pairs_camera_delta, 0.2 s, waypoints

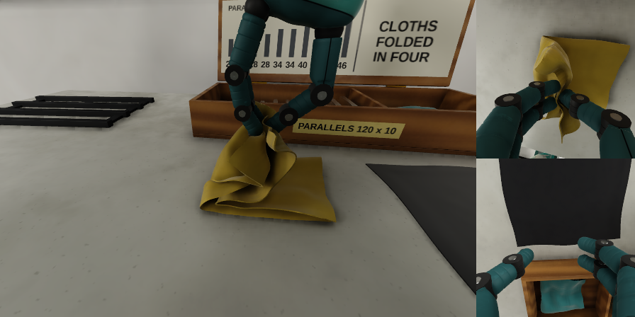R 354 -89 158, -3 86 50, -99 -10 11, 51, tips 0 -34 145, 12 34 147, -12 34 146. L 25 -41 206, -23 83 52, 96 27 0, 0, tips 0 13 145, 12 -3 147, -12 -5 147. Base. Head 8 30. Camera 155, 0 -87 -50

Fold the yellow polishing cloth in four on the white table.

R: position x=+0 y=+0 z=+0 grip=+1 thumb thumb_x=+0 thumb_y=+0 thumb_z=+0 index index_x=+0 index_y=-1 index_z=+0 middle middle_x=+0 middle_y=+0 middle_z=+0 | L: position x=+12 y=+9 z=+4 rotation rx=+0.5 ry=-1.2 rz=+2.2 thumb thumb_x=+0 thumb_y=-8 thumb_z=-4 index index_x=+0 index_y=+7 index_z=-3 middle middle_x=+0 middle_y=+7 middle_z=-3 | base forward=+0 left=+0 turn_left=+0.0
